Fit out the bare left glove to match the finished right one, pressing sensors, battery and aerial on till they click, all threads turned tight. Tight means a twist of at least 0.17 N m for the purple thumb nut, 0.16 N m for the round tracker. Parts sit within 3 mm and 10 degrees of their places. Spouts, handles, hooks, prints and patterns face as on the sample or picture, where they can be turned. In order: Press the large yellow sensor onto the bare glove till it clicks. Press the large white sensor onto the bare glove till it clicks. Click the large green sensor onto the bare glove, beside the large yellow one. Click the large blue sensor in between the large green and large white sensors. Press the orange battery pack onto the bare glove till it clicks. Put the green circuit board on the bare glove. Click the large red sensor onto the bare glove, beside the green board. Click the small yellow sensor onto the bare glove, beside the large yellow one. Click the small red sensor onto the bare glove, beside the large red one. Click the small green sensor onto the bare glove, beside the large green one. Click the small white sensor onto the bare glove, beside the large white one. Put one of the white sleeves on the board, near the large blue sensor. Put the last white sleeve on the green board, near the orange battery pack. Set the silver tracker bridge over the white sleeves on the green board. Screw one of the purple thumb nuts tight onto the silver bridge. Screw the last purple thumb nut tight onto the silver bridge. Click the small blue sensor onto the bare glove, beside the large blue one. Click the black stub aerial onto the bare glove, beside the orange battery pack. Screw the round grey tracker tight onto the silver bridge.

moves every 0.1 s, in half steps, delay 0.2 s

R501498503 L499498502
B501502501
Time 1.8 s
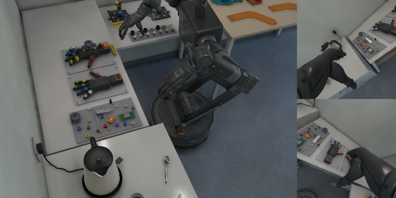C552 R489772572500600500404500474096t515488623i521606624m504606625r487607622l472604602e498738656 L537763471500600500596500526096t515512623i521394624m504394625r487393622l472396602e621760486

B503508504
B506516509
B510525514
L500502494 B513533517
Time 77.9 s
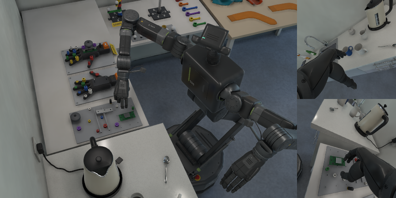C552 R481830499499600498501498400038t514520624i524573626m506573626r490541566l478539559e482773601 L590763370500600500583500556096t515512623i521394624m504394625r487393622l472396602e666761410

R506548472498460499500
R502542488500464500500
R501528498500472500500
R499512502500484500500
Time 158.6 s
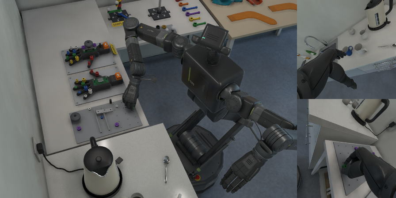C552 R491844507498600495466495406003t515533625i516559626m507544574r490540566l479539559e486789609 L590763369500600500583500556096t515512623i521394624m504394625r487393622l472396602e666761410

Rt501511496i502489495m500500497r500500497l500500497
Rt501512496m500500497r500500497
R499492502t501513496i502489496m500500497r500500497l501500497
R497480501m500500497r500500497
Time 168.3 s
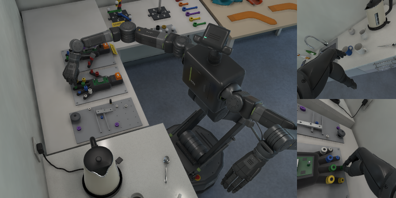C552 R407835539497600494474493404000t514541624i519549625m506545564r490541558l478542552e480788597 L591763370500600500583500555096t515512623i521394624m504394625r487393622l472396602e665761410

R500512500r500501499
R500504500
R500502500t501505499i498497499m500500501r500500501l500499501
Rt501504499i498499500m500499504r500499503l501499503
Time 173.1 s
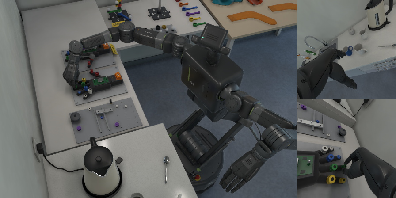C552 R407838539498600495475495403004t515532624i516559626m507544565r490541557l478541552e480788598 L590763370500600500583500556096t515512623i521394624m504394625r487393622l472396602e666761410

R502478501t500497500i499503500
R517466494t500495500i499507500m500499503r500500502l501498502
R545462483500498500500m500499505l501498503
R575468471t500498500m500500505r499501504l500499502
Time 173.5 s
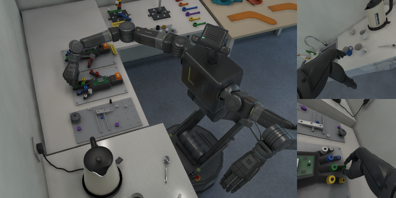C552 R407835539498600495475495403008t515530624i516561626m507544566r491541558l478541553e481787599 L590763369500600500583500556096t515512623i521394624m504394625r487393622l472396602e666761410

R597480464500498500500m500500505r499500504l500500502
R607492459498496499500m500500502
R610498458m499500502r500500502l500500502e530490546
R611500456499496497500r500500502
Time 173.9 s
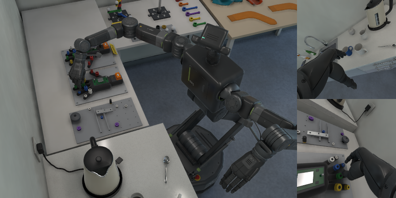C552 R423830533498600495476495403013t515527624i515567626m507543572r490541563l479540556e486785609 L590763370500600500583500556096t515512623i521394624m504394625r487393622l472396602e666761410

R613498455m500500502l500500502
R613500457501496498500
R611500456r500499501
R611500456500496500500l501500501
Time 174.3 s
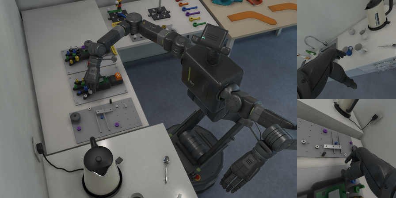C552 R444830524498600495478494403013t515527624i515567626m506543574r490541565l478539558e491784615 L590763370500600500583500556096t515512623i521394624m504394625r487393622l472396602e666761410

R611502456
R605510459
R596520461499496497500
R578532470
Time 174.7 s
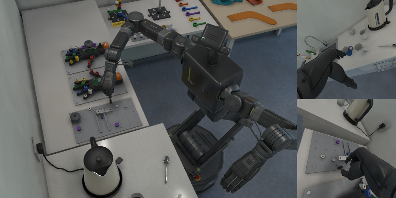C552 R466830515498600495480495402013t515527624i515567626m506543574r490540566l479539559e491784616 L590763370500600500583500556096t515512623i521394624m504394625r487393622l472396602e666761410

R555542478e490504488
R530544488500498500500
R512534496500496500500
R502522501
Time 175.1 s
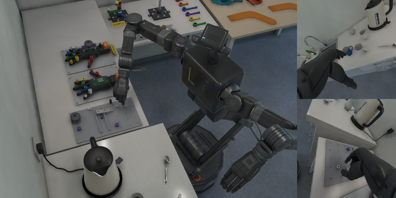C552 R481837510499600495482495402013t515527624i515567626m506543574r490540566l479539559e489785614 L590763369500600500583500556096t515512623i521394624m504394625r487393622l472396602e666761410

R497510501
hold
hold
hold
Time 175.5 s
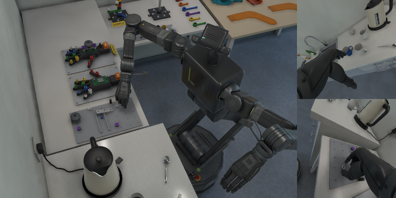C552 R481841509499600495483495402013t515527624i515567626m506543574r490540566l479539559e489786613 L590763370500600500583500556096t515512623i521394624m504394625r487393622l472396602e666761410

hold
hold
R497498501
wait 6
R498508499
R498518499
R500520500
R499514502
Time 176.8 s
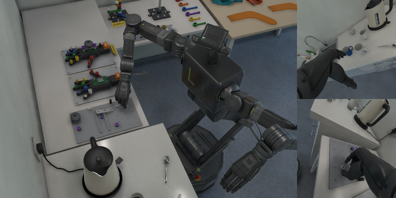C552 R481842509499600495483495402013t515527624i515567626m506543574r490540566l479539559e489786613 L590763369500600500583500556096t515512623i521394624m504394625r487393622l472396602e666761410

R497506501
hold
hold
hold
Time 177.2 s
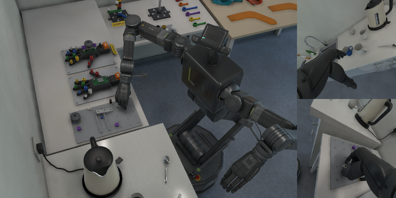C552 R481845509499600495483495402013t515527624i515567626m506543574r490540566l479539559e489787613 L590763369500600500583500556096t515512623i521394624m504394625r487393622l472396602e666761410

Rt500505500i500493500
hold
Rt500505500i500493500
Rt500505500i501493500
Rt500504500i501493500
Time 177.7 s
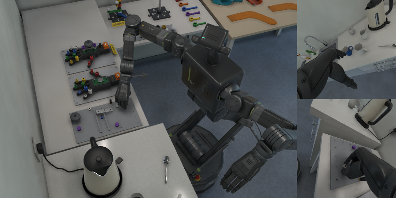C552 R481845509499600495483495402005t515531624i515560626m506543575r490540566l479539559e489787613 L590763369500600500583500556096t515512623i521394624m504394625r487393622l472396602e666761410

Rt500502499i501496498
Rt501506498i501492497m500500499r500500499l500500499
Rt501511496i502489495m500500497r500500497l500500497
R500494500t502513496i502489496
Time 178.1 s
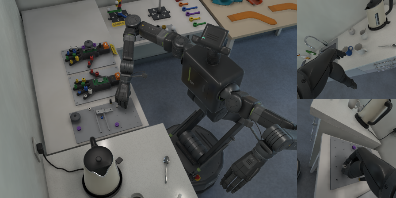C552 R481845509499600495483495402003t515532625i516557626m506543574r490540566l479539559e489787613 L590763369500600500583500556096t515512623i521394624m504394625r487393622l472396602e666761410

R500482500t501512496i502489496m500500497r500500497l501501497
R490464503m500500497r500500497
R476446506500498500500t501511497m500500497l501501498
R453440512m500500497r500500497l500500498
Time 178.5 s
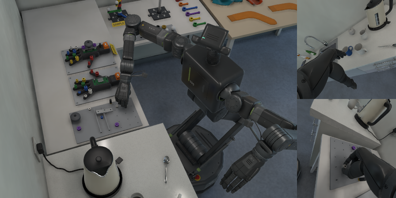C552 R481842509499600495483495402002t515533624i516556626m507543570r490540562l479540555e489786613 L590763369500600500583500556096t515512623i521394624m504394625r487393622l472396602e666761410

R427448517500496500500
R406464522m500500497r500501497l500500498
R394478526500496500500
R392490525500496500500m500500497r500501498l500501498
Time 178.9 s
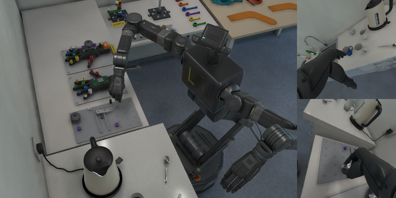C552 R468832512499600495485495401002t515533624i516556626m507544567r490540559l479540553e489784614 L590763369500600500583500556096t515512623i521394624m504394625r487393622l472396602e666761410

R394498526500496500500
R394500526e482498474
R391498527500498500500t502512496m500501498r500502499e480498469
R396500525499496502500e477500464
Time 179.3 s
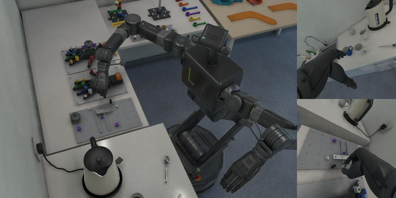C552 R447830517500600495487495401002t515533624i516556626m507544564r490541557l478541551e487784610 L590763370500600500583500556096t515512623i521394624m504394625r487393622l472396602e666761410

R406502522
R420510519502496501500
R439516515
R462520511500498500500
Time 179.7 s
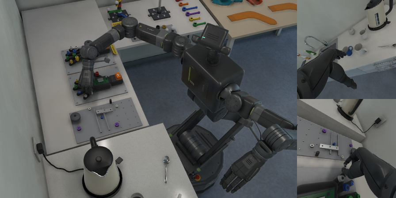C552 R428831522500600494490495401003t515533624i516556626m507545563r490543556l478541551e482785603 L590763369500600500583500556096t515512623i521394624m504394625r487393622l472396602e666761410

R478520507499498502500
R493516502
hold
hold
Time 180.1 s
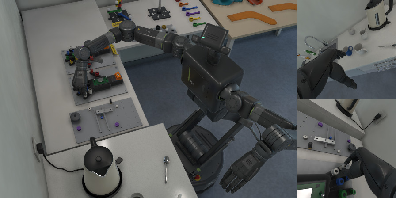C552 R423835523500600495492495400003t515533624i516556626m507545563r490543556l478541551e481787599 L590763369500600500583500556096t515512623i521394624m504394625r487393622l472396602e666761410

hold
hold
R501498503
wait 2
R502498501
hold
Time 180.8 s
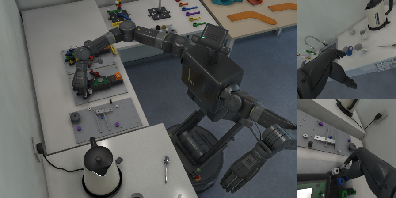C552 R423835523500600495492495401003t515533624i516556626m507545563r490543556l478541551e481787599 L590763369500600500583500556096t515512623i521394624m504394625r487393622l472396602e666761410

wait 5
R500502500
R500508500
R500512500
R500512500
hold
